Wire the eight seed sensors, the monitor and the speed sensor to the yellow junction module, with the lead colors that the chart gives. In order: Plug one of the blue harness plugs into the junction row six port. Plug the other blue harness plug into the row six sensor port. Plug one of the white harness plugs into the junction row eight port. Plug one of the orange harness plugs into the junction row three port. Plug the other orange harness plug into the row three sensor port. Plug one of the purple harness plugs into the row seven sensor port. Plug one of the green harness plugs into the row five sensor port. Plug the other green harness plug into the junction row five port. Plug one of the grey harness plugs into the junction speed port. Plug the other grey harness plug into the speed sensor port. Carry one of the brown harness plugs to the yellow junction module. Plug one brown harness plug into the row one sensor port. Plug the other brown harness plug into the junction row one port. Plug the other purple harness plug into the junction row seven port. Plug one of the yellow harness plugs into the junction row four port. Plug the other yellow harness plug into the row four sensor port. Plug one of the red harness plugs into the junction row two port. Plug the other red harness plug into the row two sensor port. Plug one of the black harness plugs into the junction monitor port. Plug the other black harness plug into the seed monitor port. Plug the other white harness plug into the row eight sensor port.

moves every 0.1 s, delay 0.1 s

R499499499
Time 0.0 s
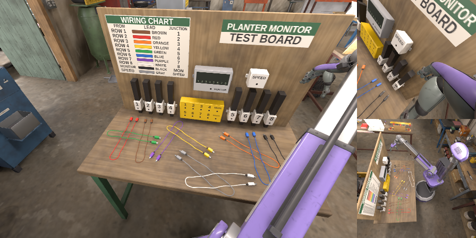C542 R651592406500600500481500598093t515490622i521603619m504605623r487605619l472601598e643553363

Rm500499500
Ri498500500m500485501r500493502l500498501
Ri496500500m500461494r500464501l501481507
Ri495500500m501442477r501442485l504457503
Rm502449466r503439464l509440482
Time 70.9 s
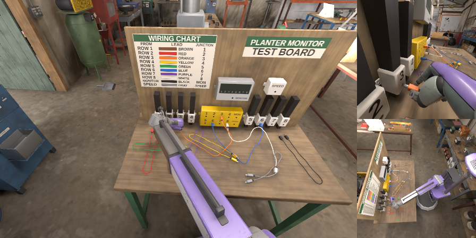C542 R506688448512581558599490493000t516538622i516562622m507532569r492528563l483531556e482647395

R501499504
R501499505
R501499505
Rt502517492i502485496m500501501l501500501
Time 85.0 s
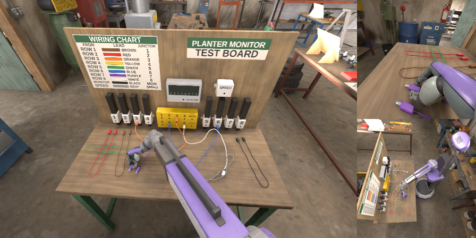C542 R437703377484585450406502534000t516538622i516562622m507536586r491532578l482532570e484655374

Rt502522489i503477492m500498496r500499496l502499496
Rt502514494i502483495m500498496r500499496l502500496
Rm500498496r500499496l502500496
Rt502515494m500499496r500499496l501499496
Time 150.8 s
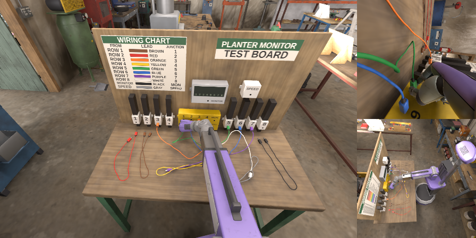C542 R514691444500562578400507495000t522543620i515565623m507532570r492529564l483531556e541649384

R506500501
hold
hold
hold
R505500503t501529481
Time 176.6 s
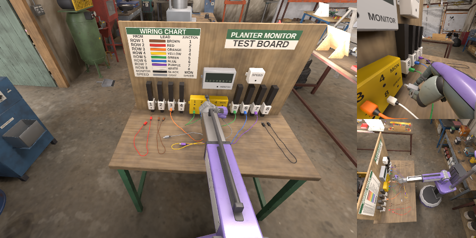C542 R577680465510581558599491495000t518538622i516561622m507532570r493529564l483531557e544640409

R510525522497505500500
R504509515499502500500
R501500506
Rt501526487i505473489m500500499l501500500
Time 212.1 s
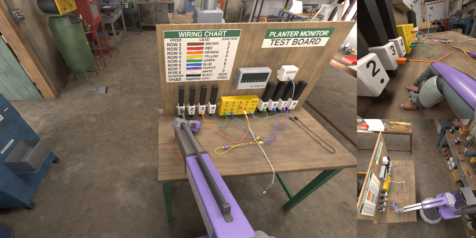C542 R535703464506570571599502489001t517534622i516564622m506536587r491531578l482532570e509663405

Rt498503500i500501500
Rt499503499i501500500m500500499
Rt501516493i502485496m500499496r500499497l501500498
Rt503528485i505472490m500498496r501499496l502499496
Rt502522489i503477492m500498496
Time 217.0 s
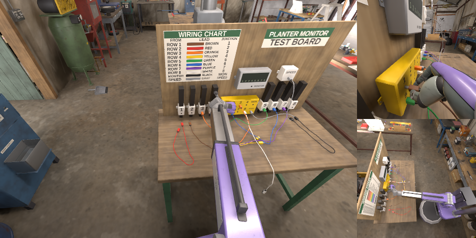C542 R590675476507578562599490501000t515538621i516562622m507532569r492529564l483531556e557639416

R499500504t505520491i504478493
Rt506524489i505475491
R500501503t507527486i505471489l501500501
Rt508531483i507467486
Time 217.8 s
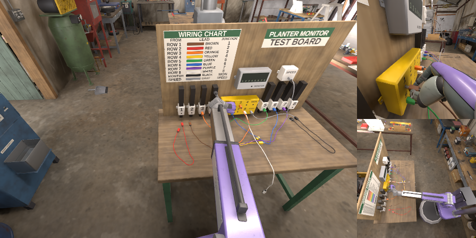C542 R590676475507578562599490501000t516538621i516562622m507532570r492529564l483531556e557638415

R501499493t503515494i502485496r500500498l500500499
Rt503513495i501486496
Rr499500499l501500500
Rl501500501
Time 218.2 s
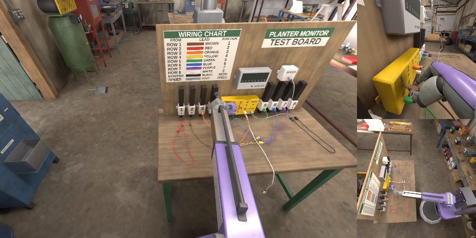C542 R590676473507578563599490502000t517537622i516562622m507532569r492528563l483531555e557638413

hold
hold
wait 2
R499498499498499500500
R499498499497498500500
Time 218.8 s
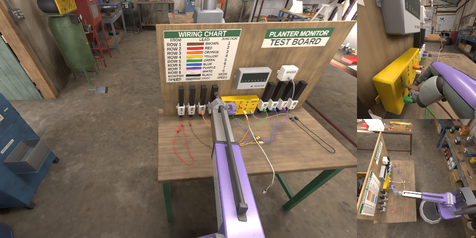C542 R590676473507578562599490502000t518537622i516562622m507532569r492528563l483531556e557638413

R499498501
R500498503
R500499504
R500499504
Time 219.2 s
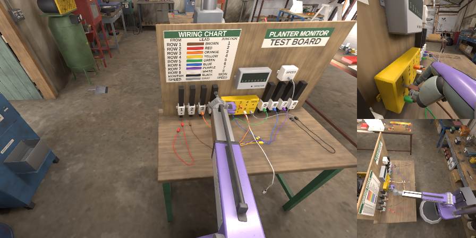C542 R590675474506580560599490503000t518537622i516562622m507532569r492528563l483531556e557638415

R499499504
R499498504
R500498503t501516493i502484495m500500501l501500501
Rt502519492i503480494
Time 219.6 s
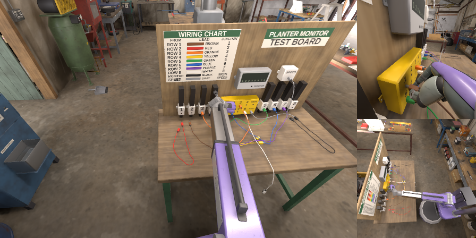C542 R590675476506580560599490503000t517537622i516562622m507532569r492528563l483531556e557637416

Rt503522490i504476492
Rt504525488i505473490
Rt505529484i506468486
R499502501500501500500t506531482i507466485
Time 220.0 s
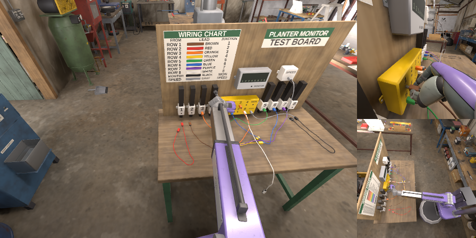C542 R590675476506580560599490503000t516538621i516562622m507532570r492528563l483531556e557637417

R499503502500502500500
R498502503500502500500
R498501505500503501500
R498501507500503502500
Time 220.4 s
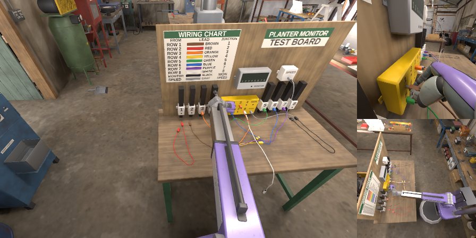C542 R590675476507580560599490501000t516539621i516562622m507532570r492528563l483531556e556638418

R499502508500504503500
R499503509500504504500t506529483
R499503510500503506500
R499503510500502508500t506530482
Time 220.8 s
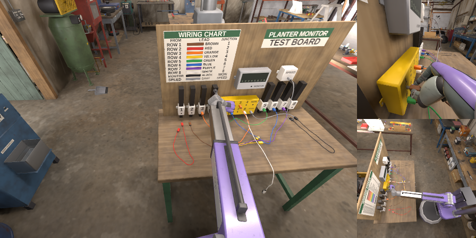C542 R590675477508580560600493495000t514540620i516563622m507532570r492528563l483531556e555637421

R499504511500501509500
R500505511500500509500
R500504510500500509500
R499502507500500506500
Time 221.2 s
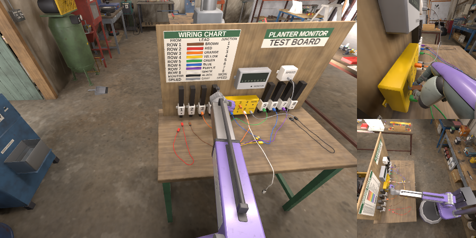C542 R589675479501581559600505492000t509542619i516563622m507532570r492528563l483531556e558634424

hold
hold
Rt514528485i507464485
hold
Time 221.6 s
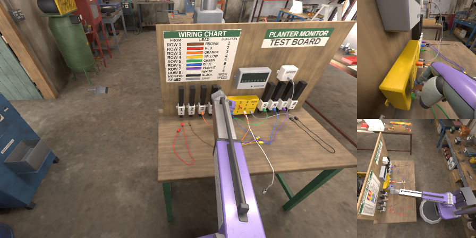C542 R589676479497581559599510492000t505543618i516563622m507532570r492529564l483531556e560633424

R499501504501500497500t515530484i507464484
R498501505501500493500t516532483i507464483
R497501505501501489500t518534483i507465483
R497501505501501488500
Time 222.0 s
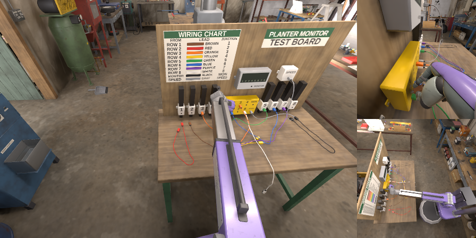C542 R589676480501581559600505491000t500542618i517557621m507532570r492529564l483531556e558634425

R497501504501501491500t522536483i506470483
Rt515531484
Rt510527487i502490492
Rt510528486
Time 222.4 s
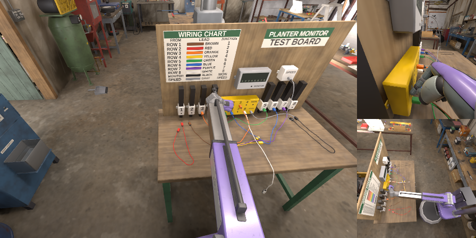C542 R589676480511580559599493490000t510553616i521533611m508534571r492529564l483531556e554637426

Rt507506499i498509505m499499500r500501500l501500502
Rt506501501i497514507m498499503r500501502l501500505
R500500500t506501501i497514507m498499506r500501505l501500507
Rt507506499i498510505m498500507r500501505l500500507
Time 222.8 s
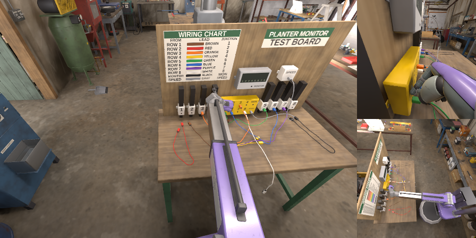C542 R589676480511580559599493490000t509549619i521535612m508534571r492529565l483531557e553637426

Rt506503500i498512505m499500508r500501504
R501499500t506501501i498514506m499500509r499500503l500501505
Rt505501501m499501510r499500503l500501504
Ri499514506m499500508
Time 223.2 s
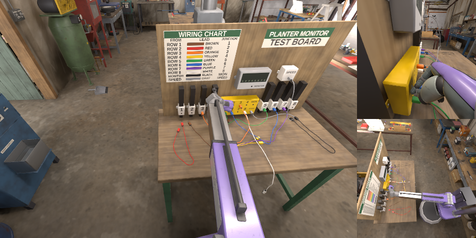C542 R589676480511580559599493490000t509548619i520537613m507534572r492530572l483531564e554638425

R500499499t505497502i498517507m499501510r500500501l500501502
Rt505487503i498525508m500501508r500501502l500501502
Rt504480502i499529508r500501503l500501502
Rt504482501i499523505m500501507r500501503l500501502
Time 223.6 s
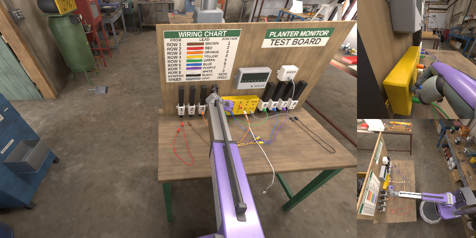C542 R589676480511580559599493490000t511539622i518555620m507535578r491531575l482532567e554638425

Rt502487500i498511501m499501506l500500502
R500499499t504491500l500500503
Rt505493500i498501500m500501504
Rt506494500
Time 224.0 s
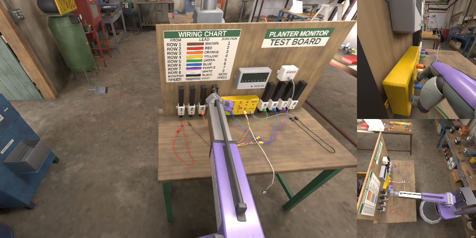C542 R589676480511580559599493490012t511526622i517571622m506536584r491531578l482532569e554638425

Rt506495500
R501499497500497499500t507495501m500500501
R502499493500493498500t508496501i499500500
R503499491501491498500
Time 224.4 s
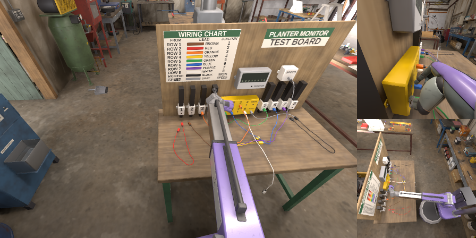C542 R589676479510580559599492493017t515522621i516571622m506537586r491531578l482532570e555638422

R503499491501491498500t502500501
R502499493501494499500t497503500
Rt496504500
R501499498500499500500
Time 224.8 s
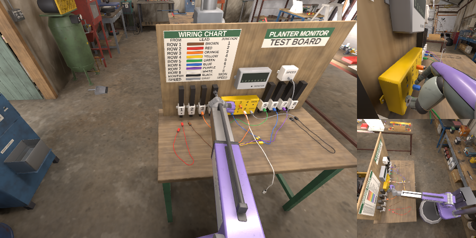C542 R590676476506579561599490503017t518522622i515571622m506537587r491531578l482532570e557639417

Rt498501500i500503500
R501499499t499503500i500499500
Rt499504500
Rt500504500
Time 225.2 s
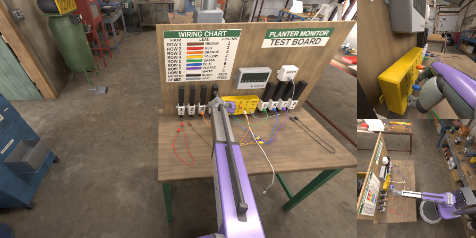C542 R590676476506579561599490504015t515524622i515572622m506537587r491531578l482532570e557639417

R500499499t500504500
Rt500504500
Rt500504500
Rt500504500
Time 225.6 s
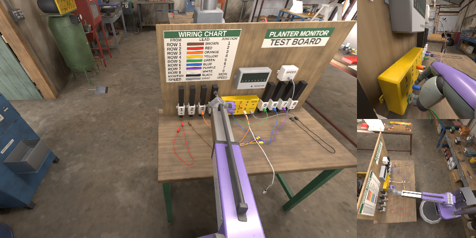C542 R590676476506579561599490504009t515529622i515570622m506537587r491531578l482532570e557639417

Rt500504500
Rt500504500i500504500
Rt500503500
Rt500503500
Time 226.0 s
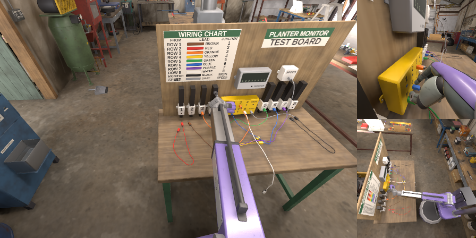C542 R590676476506579561599490504005t515534622i515571622m506537587r491531578l482532570e557639417

Rt500503500i500503500
Ri500503500
Rt500503500
hold
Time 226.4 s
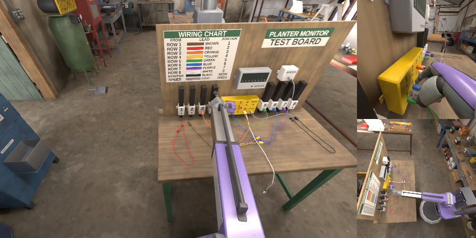C542 R590676476506579561599490504004t515538622i515576622m506537587r491531578l482532570e557639417

Rt500503500
hold
Rt499503500
Rt499503500
hold
Rt500501499i500498500
Rt500504498i500495500m500498497r500499497l501500498
Rt500502499i500498500m500499500r500500499l501500500
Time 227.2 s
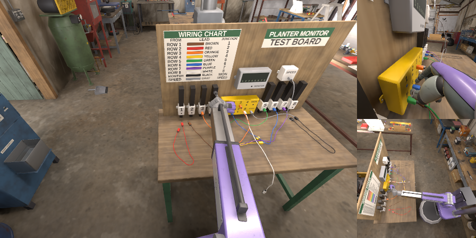C542 R590676476506579561599490504001t515541622i515576623m506537587r491531578l482532570e557639417

Rt500503500i500497500l500500501
Rr500500501
hold
Ri499498500
Rt499503499
hold
Ri500499500
Ri500499500
Ri500499500
Ri500498500
Rt499500499
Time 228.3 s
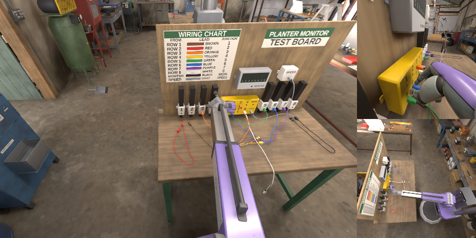C542 R590676476506579561599490504000t516541623i515569623m506537587r491531579l482532571e557639417

hold
Ri500498500
Rt499500500
Rt499499500i500498500
Ri500498500
Ri500498500
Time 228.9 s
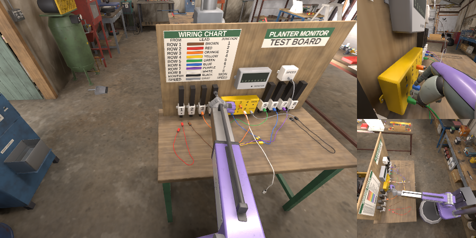C542 R590676476506579561599490504000t515539622i515566623m506537587r491531579l482532571e557639417

Ri500497500
Ri501496500
Ri501495499
Ri501495499
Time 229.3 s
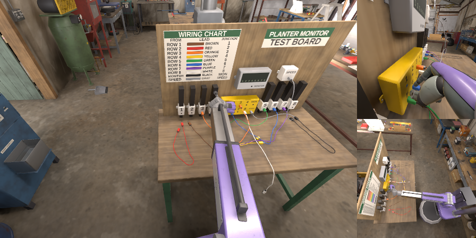C542 R590676476506579561599490504000t515538622i516563622m506536587r491531579l482532571e557639417

hold
Ri499503501
hold
hold
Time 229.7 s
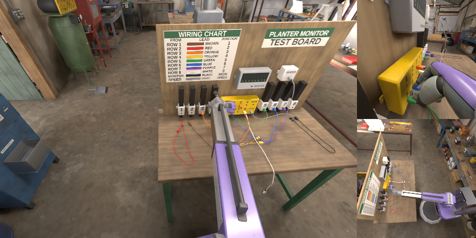C542 R590676476506579561599490504000t515538622i516562622m506536587r491531579l482532571e557639417

Ri500498500
Ri501496499
Ri501495499
hold
Ri499504501
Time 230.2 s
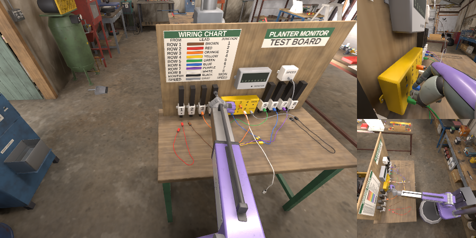C542 R590676476506579561599490504000t515538622i517558621m506536587r491531579l482532571e557639417

Ri499504501
Ri500501500
Ri501496499
Ri500497500
Ri499504501
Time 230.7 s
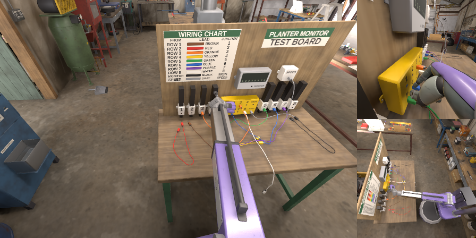C542 R590676476506579561599490504000t515538622i516560622m506536587r491531579l482532571e557639417

R500499500i499505501
R500499501i500501500
Ri501496499
Ri501497500
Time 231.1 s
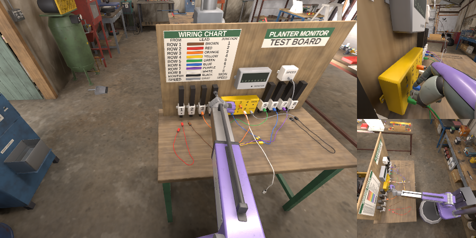C542 R590677477506579561599490504000t515538622i516562622m506536587r491531579l482532571e557639417

Ri499503501
Ri499504501
Rt500497500i499500500
Rt500494500i500501500
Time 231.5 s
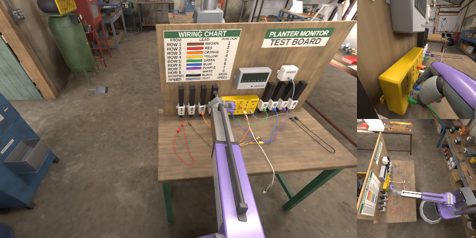C542 R590676477506579561599490504000t515538622i516562622m506536587r491531579l482532571e557639417

Rt500491500i499504501
Rt500489500i499508501
Rt500491500i499508501
hold
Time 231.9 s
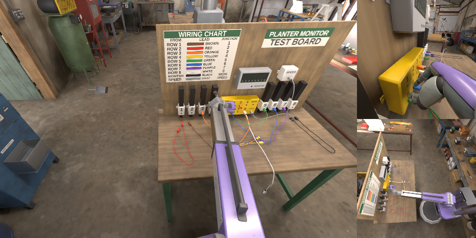C542 R590676477506579561599490504009t515528622i515567623m506536587r491531579l482532571e557639417

Ri500502500
hold
hold
hold
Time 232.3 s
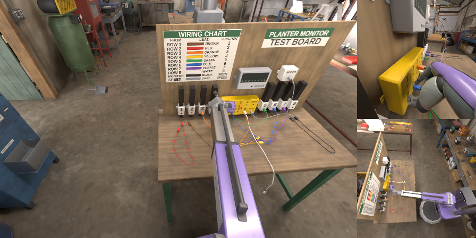C542 R590676477506579561599490504014t515524622i515570623m506536587r491531579l482532571e557639417

hold
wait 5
R501490493
R502482484500500501500
R507478466498498504500
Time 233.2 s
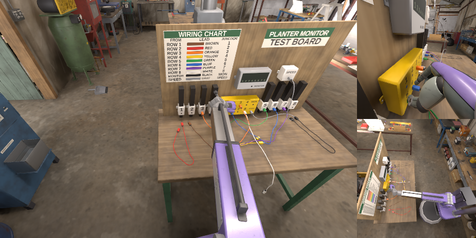C542 R590673474505579561599490504014t515524622i515570623m506536587r491531579l482532571e558636414

R511480451496495506500
R515487442494492509500
R516495442493491510500
R512500456494493508500
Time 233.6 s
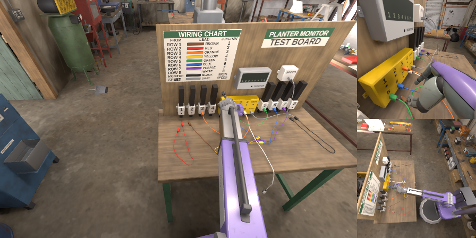C542 R595668452491583555599502514014t515524622i515570623m506536587r491531579l482532571e568627393

R507500475496496504500
R503500489498498502500
hold
hold
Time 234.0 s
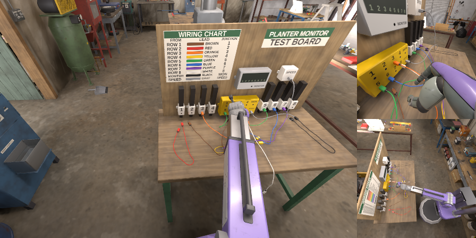C542 R596668445485584551598507518014t515524622i515570623m506536587r491531579l482532571e571625387

hold
hold
R490501501500499500500
R477503502500498500500
R458506504500496500500
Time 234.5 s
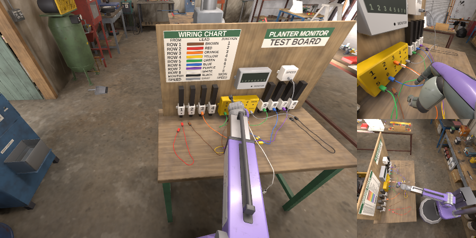C542 R595669446485585551598507518014t515524622i515570623m506536587r491531579l482532571e570625387

R443509506500495499500
R436510508500494499500
R436510509500494499500
R437510509500493499500
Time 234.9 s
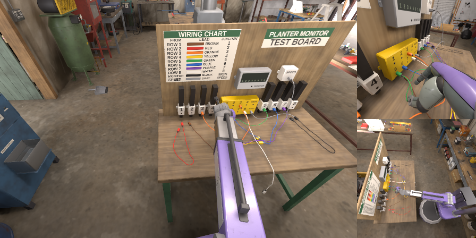C542 R570673449482585550597505525014t515524622i515570623m506536587r491531579l482532571e549629389

R436510510501492499500
R437513510501492499500
R439518510501493499500
R443527508500494500500
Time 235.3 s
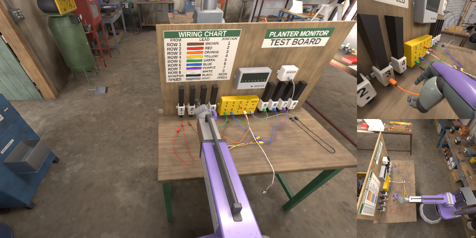C542 R547677453480585549594503534014t515524622i515570623m506536587r491531579l482532571e534633391

R451532507500494500500
R470529504
R489519501
R500509499
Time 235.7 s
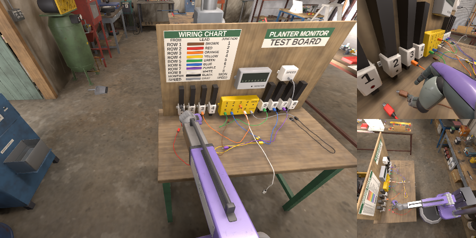C542 R527689456477585547591502541014t515524622i515570623m506536587r491531579l482532571e519644393

hold
hold
hold
hold
hold
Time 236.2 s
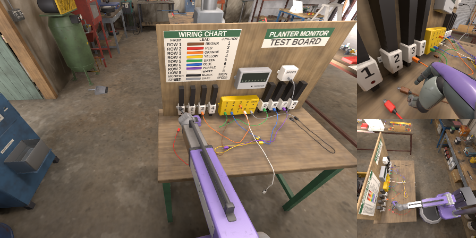C542 R527692456477585547591502541014t515524622i515570623m506536587r491531579l482532571e519646394

hold
R502498499
hold
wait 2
R499507509501499500500
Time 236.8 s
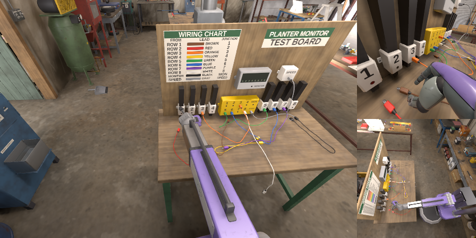C542 R527692456477585547591502541014t515524622i515570623m506536587r491531579l482532571e519646393

R498514518501498500500
R498520520500498500500
R499520515
R499517508
